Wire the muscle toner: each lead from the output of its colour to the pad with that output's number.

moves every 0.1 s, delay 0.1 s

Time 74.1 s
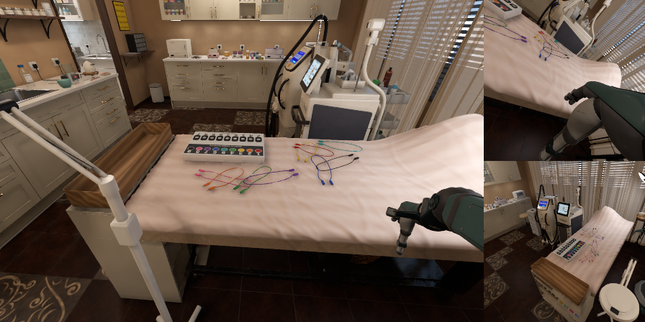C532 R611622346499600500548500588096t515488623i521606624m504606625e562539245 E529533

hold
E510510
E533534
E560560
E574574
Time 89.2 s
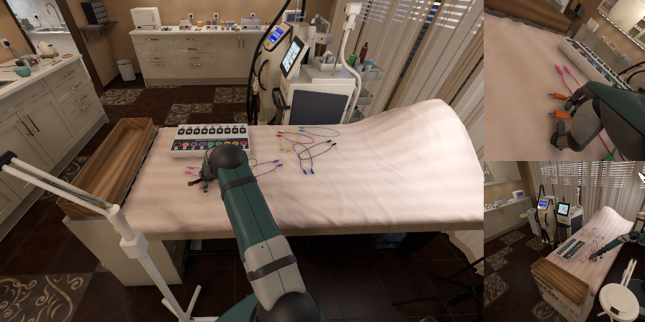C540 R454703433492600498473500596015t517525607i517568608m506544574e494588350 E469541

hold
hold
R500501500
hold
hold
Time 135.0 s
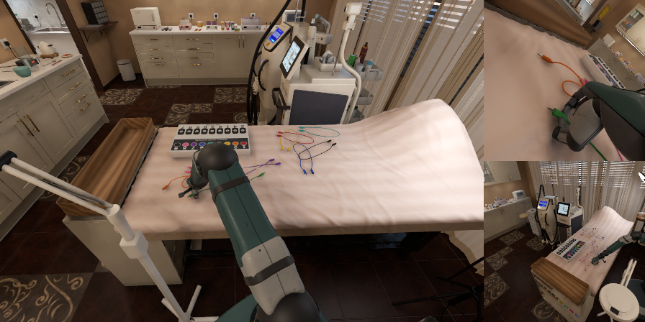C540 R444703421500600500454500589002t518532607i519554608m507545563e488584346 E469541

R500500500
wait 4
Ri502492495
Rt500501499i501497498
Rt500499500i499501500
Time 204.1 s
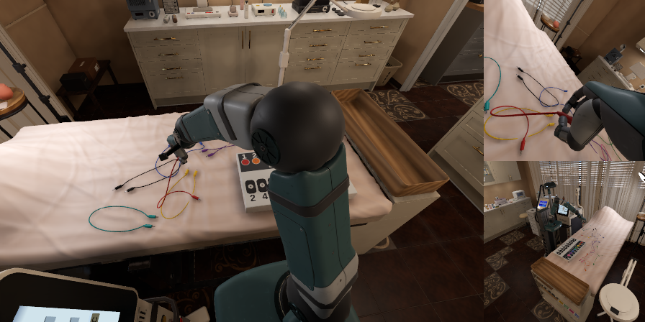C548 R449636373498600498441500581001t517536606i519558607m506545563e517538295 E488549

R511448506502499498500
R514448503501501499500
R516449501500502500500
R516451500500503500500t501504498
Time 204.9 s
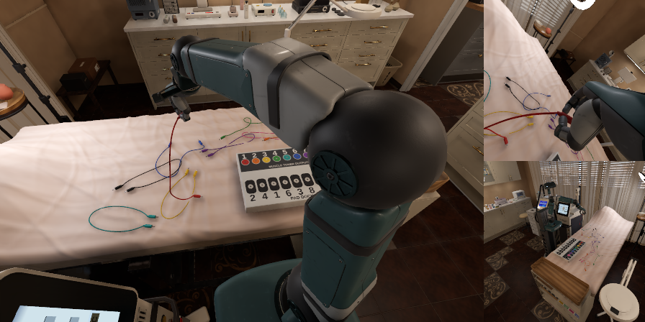C548 R459592375500600500443500582001t517536606i518558608m506545563e530533281 E488549

R500468501500500500500i501496498
R500469500
R500470500
R500472500
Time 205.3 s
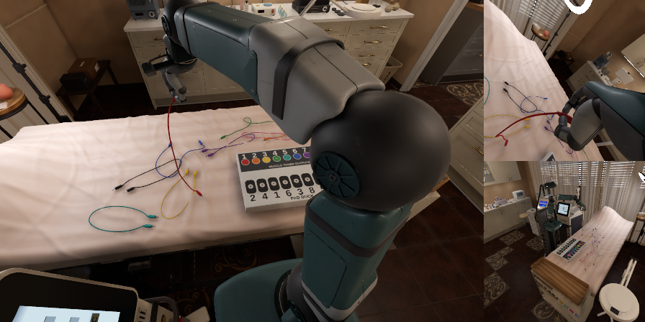C548 R459579375500600500443500582001t517536606i519558608m506545563e530533281 E488549

R500475500
R500484500
hold
hold
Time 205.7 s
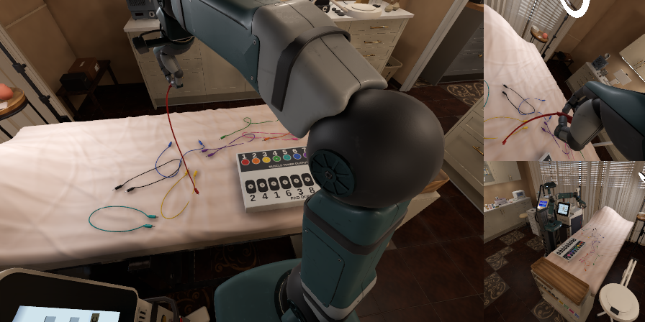C548 R459571375500600500443500582001t517536606i519558608m506545563e529533282 E488549

hold
hold
hold
R495498501500499500500
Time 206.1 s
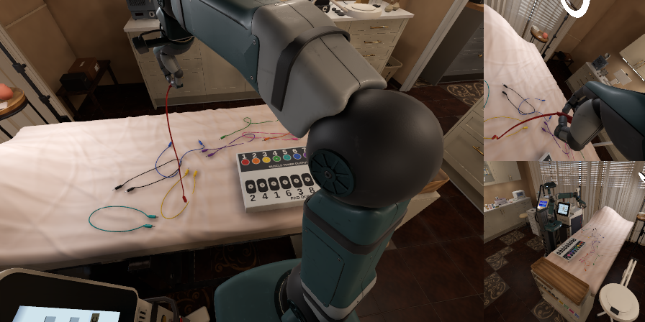C548 R459571375500600500443500582001t517536606i519558608m506545563e529533282 E488549

R489496501500498500500
R480494502501497501500
R471493502502496501500
R466494502502495501500
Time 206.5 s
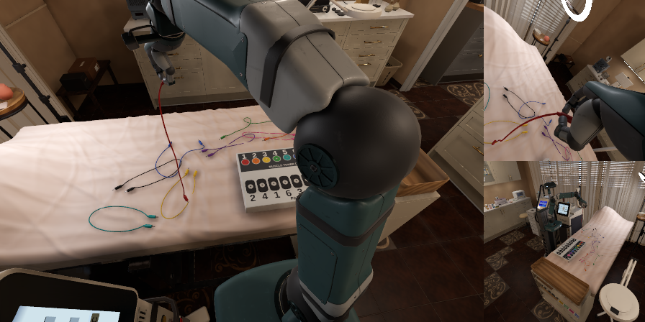C548 R451568376499600501439499579001t517536606i519558608m506545563e525534286 E488549

R464496502502495501500
R464497502502495502500
R463498501502495502500
R463499501502495502500
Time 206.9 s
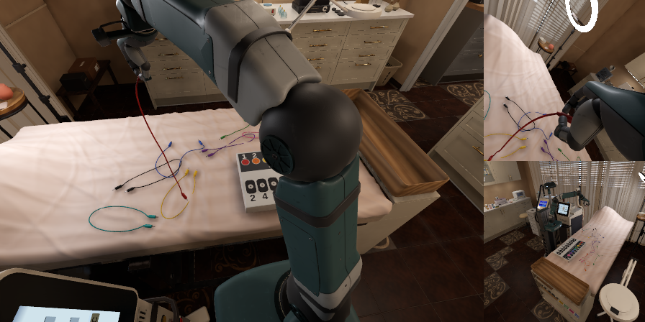C548 R438567377497600503434496575001t517536606i519558608m506545563e519537291 E488549

R463501502502495502500
R463501502501496502500
R464501502501496502500
R465500501502496502500
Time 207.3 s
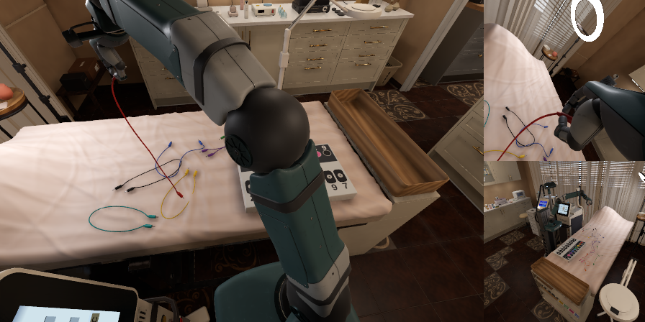C548 R422567378495600505429493570001t517536606i519558608m506545563e510542298 E488549

R468499501502496502500
R475499500
R484500500500499501500
R492500500
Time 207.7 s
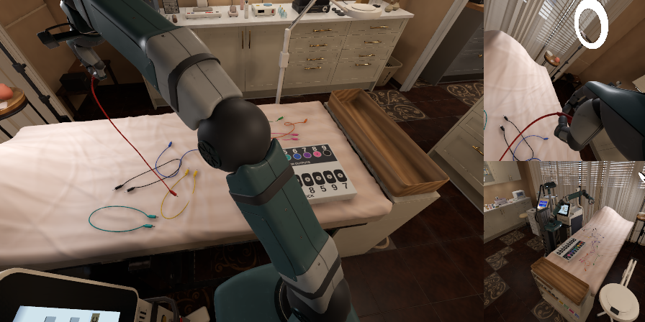C548 R409567379493600506426490566001t517536606i519558608m506545563e499550304 E488549

hold
R500499499501500501500
hold
hold
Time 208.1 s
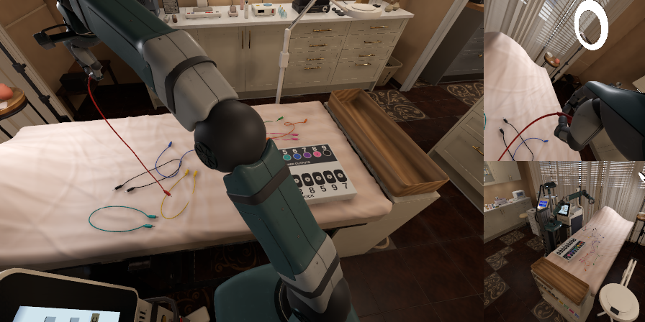C548 R408567379492599507426489566001t517536606i519558608m506545563e499550304 E488549

hold
hold
hold
hold
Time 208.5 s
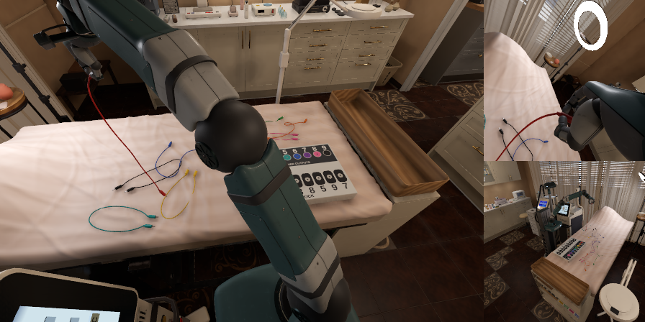C548 R408567379492599507426489566001t517536606i519558608m506545563e499550304 E488549

hold
hold
hold
hold
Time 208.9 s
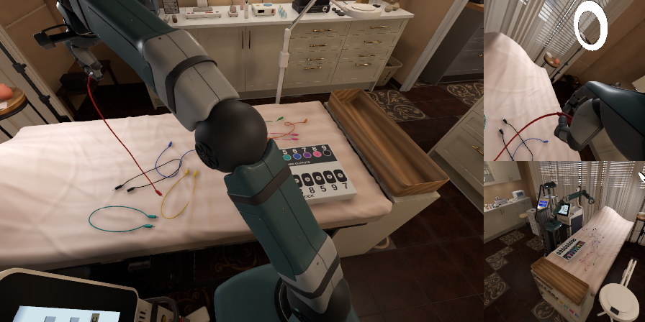C548 R408567379492599507426489566001t517536606i519558608m506545563e499550304 E488549

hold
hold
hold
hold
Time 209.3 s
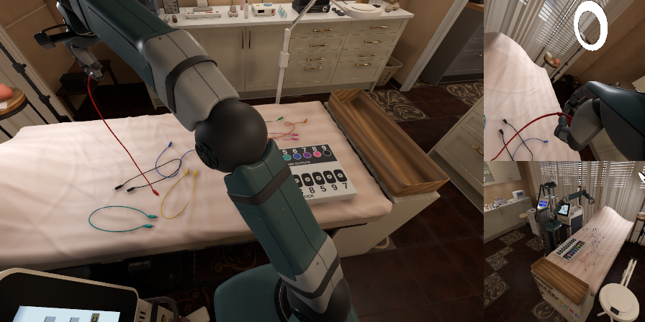C548 R408567379492599507426489566001t517536606i519558608m506545563e499550304 E488549

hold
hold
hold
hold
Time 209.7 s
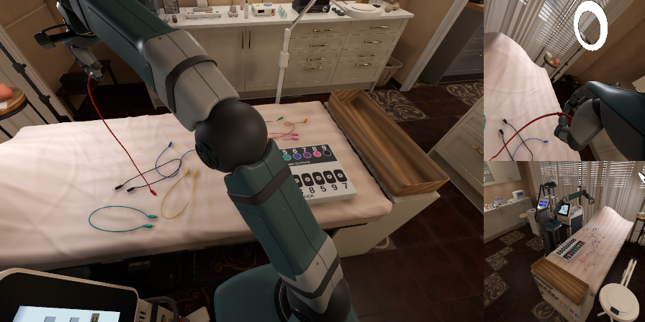C548 R408567379492599507426489566001t517536606i519558608m506545563e499550304 E488549

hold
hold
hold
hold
